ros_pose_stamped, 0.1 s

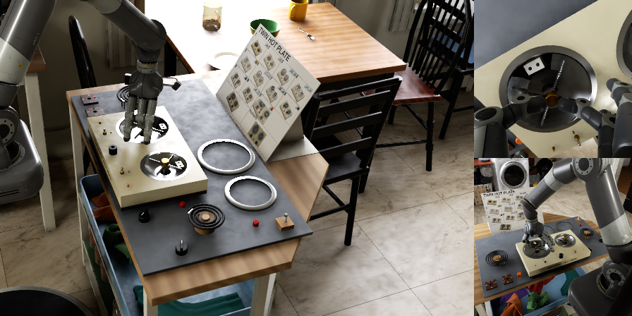R 514 143 951, -8 -10 -99, -55 -83 13, 16, tips 0 -22 158, 30 95 176, 0 17 161, -30 95 176. Base. Camera -41 -1405 2050, 40 70 -59, 89 -45 8
pose: {position: {x: 0.5139, y: 0.1434, z: 0.9506}, orientation: {x: 0.955, y: -0.288, z: -0.026, w: 0.060}}
gripper: {position: 0.0158}
thumb: {thumb_x: 0.0000, thumb_y: -0.0218, thumb_z: 0.1581}
index: {index_x: 0.0303, index_y: 0.0953, index_z: 0.1757}
middle: {middle_x: 0.0000, middle_y: 0.0173, middle_z: 0.1606}
ring: {ring_x: -0.0303, ring_y: 0.0953, ring_z: 0.1757}
base: {forward: 0.0000, left: 0.0000, turn_left: 0.000}

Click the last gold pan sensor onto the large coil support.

pose: {position: {x: 0.5125, y: 0.1438, z: 0.9528}, orientation: {x: 0.955, y: -0.288, z: -0.026, w: 0.060}}
gripper: {position: 0.0011}
thumb: {thumb_x: 0.0000, thumb_y: -0.0186, thumb_z: 0.1560}
index: {index_x: 0.0303, index_y: 0.0959, index_z: 0.1756}
middle: {middle_x: 0.0000, middle_y: 0.0108, middle_z: 0.1582}
ring: {ring_x: -0.0303, ring_y: 0.0960, ring_z: 0.1756}
